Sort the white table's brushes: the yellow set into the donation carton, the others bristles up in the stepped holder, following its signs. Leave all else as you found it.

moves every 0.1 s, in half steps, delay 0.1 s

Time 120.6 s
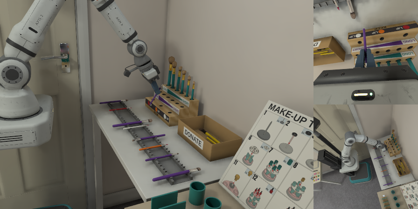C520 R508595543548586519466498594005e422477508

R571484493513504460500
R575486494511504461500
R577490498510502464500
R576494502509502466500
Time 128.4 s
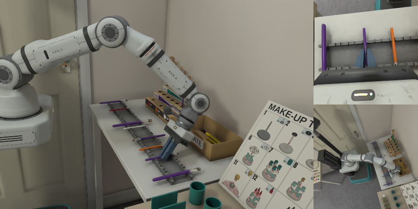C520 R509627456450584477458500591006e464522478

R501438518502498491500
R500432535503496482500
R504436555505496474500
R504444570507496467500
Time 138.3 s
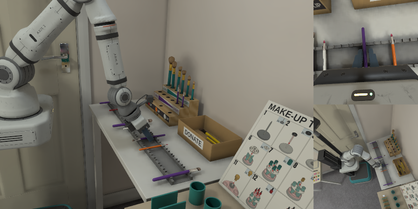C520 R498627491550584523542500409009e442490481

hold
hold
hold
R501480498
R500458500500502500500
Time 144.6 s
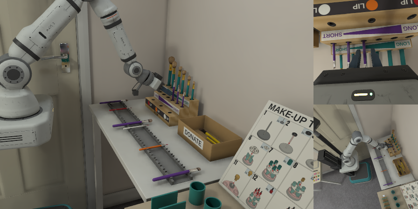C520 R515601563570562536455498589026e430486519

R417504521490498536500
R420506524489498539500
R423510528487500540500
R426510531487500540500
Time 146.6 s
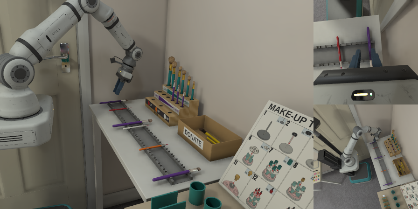C520 R447614591456588482459498591026e425503548

R478522511490498516500
R489514505494498508500
R496506501
R500500500500500500500
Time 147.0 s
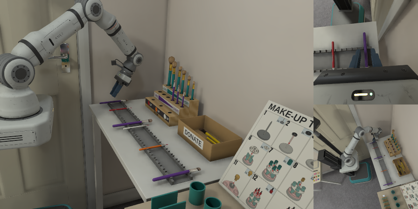C520 R444617592451584477458500591026e427508552

hold
R500502500
R502520499
R502540499
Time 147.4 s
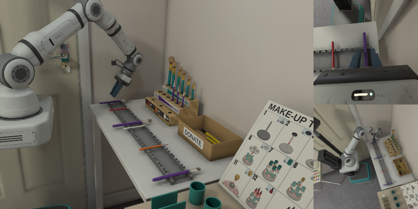C520 R444618592450584477458500591026e427509552

R504550501
R502544499
R500526500
R500510500
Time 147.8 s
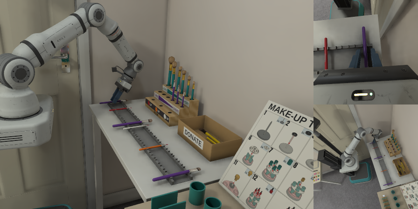C520 R445627592450584477458500591026e430514555

hold
R499500498500500500474
hold
hold
hold
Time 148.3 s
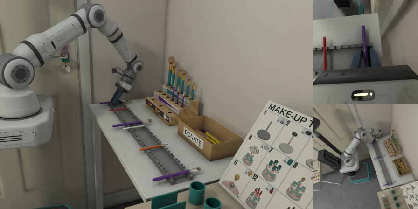C520 R445627592450584477458500591013e430515555

hold
hold
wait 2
R500480500
R502458499
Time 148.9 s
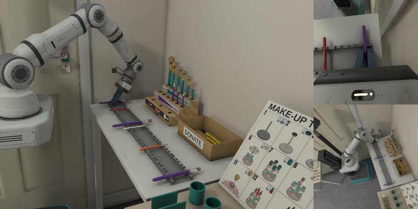C520 R445627592450584477458500591008e429514554

R511438497506500492500
R522432491512502484500
R536436487518502478500
R543446483521502473500
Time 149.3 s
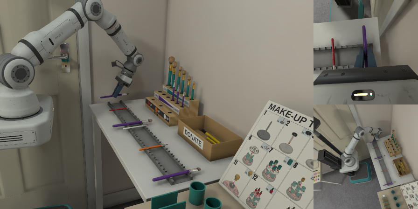C520 R448615591457588482458498591008e425502547

R549456481522502470500
R549462481522502468500
R551468482522502468500
R552470484520502469500
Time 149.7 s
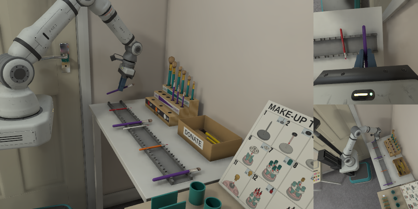C520 R458606587476597497459492591008e421489537

R553472482519500467500
R553472482519500467500
R553474482519500467500
R556476483519500467500
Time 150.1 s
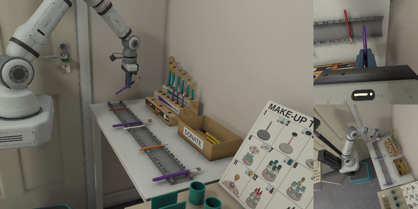C520 R469601583499599511457489590008e417482528

R557478483519500465500
R557478483517500466500
R557478483517500466500
R560478484516498464500
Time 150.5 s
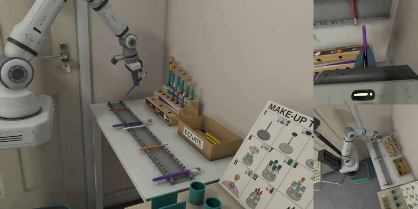C520 R480596580522595524454489588008e414478522

R562480483514500464500
R564482483514500464500
R566484484514498464500
R571484485514498464500
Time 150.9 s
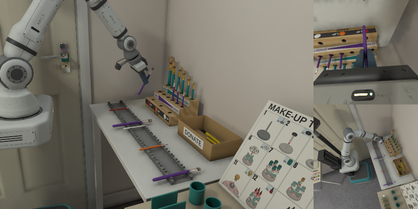C520 R493592576545583533451491587008e415477519

R573484486512500463500
R576486489512500463500
R575490494511500467500
R571494501510500472500
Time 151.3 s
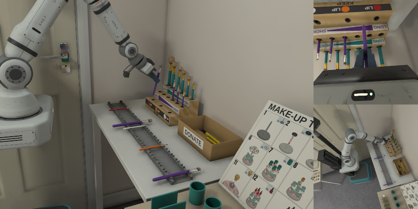C520 R508590574564566540449497586008e422480519

R559498507506500479500
R545502511504500486500
R526502509502500493500
hold
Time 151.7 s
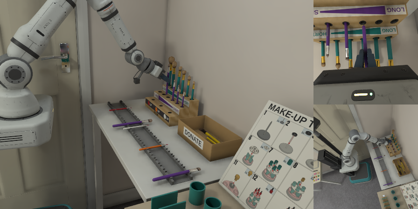C520 R520589575572555543449500586008e428485521

hold
hold
R498508499
R497516497
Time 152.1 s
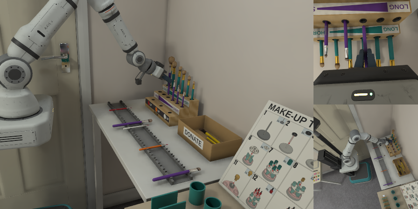C520 R520590576572555543449500586008e428485521

R497522497
R499524498
R500530500
R500538500
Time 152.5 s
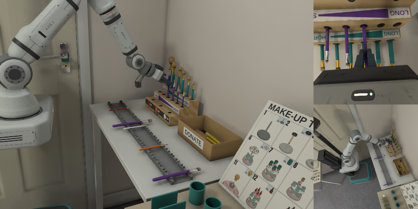C520 R520594575572555543449500586008e431488522

R500542500500500500500
R500536500
R499522498
hold
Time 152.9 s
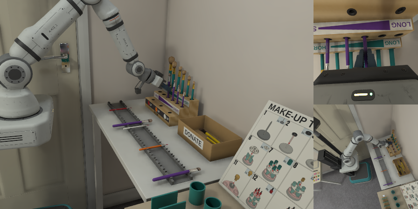C520 R520602575572555543449500586008e434492525

hold
hold
R500500500500500500518
hold
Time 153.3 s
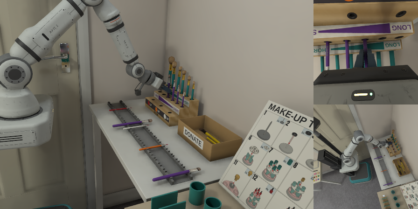C520 R520603575572554543449500586009e434493525

hold
hold
hold
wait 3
R484488490
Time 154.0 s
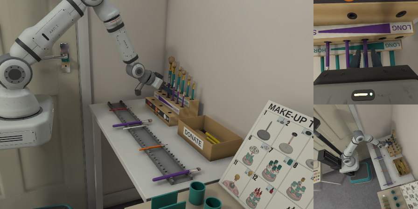C520 R520603575572555543449500586026e434493525

R470480476499500502500
R467480445490502509500
R475490418482504516500
R485500396475504520500
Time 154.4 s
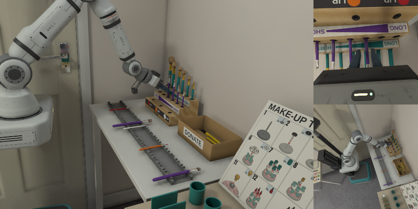C520 R515600568570559540450501586026e429486519

R490504386470504526500
R497506380471504528500
R501508379471504528500
R503510378471504528500
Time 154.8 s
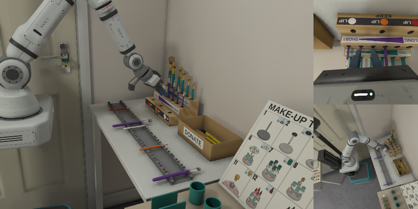C520 R513600544559577525451509586026e427480508

R504508382471504530500
R505508379474504531500
R508510376474506533500
R507512379476506532500
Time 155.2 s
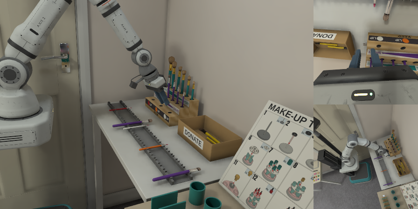C520 R513602520541591508450515585026e429480500

R508512383477506534500
R508512383479504534500
R509514384479504536500
R509514384481506535500
